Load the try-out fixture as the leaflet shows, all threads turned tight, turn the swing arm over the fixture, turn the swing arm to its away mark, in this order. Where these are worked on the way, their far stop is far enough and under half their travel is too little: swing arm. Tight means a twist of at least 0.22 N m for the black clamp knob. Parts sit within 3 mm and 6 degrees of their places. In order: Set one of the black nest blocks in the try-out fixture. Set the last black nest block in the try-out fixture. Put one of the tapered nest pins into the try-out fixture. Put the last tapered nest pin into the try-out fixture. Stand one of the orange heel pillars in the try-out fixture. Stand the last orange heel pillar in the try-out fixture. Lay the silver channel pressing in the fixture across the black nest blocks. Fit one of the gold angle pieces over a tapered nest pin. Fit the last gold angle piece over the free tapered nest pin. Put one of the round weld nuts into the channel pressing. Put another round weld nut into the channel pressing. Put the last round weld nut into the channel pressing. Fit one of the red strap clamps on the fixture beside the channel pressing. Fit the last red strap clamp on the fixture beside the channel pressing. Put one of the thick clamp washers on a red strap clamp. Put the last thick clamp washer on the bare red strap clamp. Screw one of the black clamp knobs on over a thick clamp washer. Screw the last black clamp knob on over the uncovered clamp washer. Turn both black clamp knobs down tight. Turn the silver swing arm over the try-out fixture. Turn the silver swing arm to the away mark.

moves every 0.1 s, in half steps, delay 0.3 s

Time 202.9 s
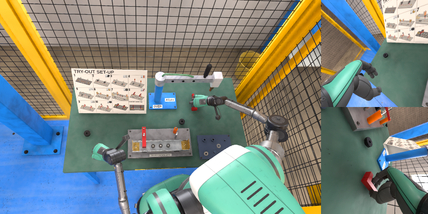C564 R584827417491587549401499484006t515535624i523557625m506557625r490540563l479539557e663746346 L455791318500600500588500452033t515477625i523429625m506429626r490460566l479461559e493787236

hold
Rr500501497l500500498
hold
R500504500r500501498l500501498
hold
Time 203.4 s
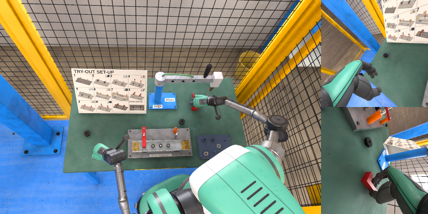C564 R584827417491587549401499484006t516535624i523556625m510556625r490540559l479541554e663746346 L455791318500600500588500452033t515477625i523429625m506429626r490460566l479461559e493787236

hold
R500486500500510500500i498486494m495484492r500501499l500501499
R497470497500522500500
R494470498502528501500
R494482492500530503500m505488494r499501499
R494490492499530502500
